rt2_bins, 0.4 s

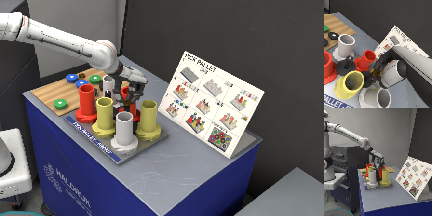R 595 51 174, -1 1 -100, 93 36 -1, 22, tips 20 44 176, 33 86 177, 9 88 177, -14 61 79, -31 59 72. Base. Camera 166 -1123 1053, 36 72 -59, 91 -41 6

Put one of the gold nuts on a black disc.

0 128 128 130 128 128 128 210 126 113 132 129 135 130 128 137 131 128 128 128 128 128 128 128 128 128
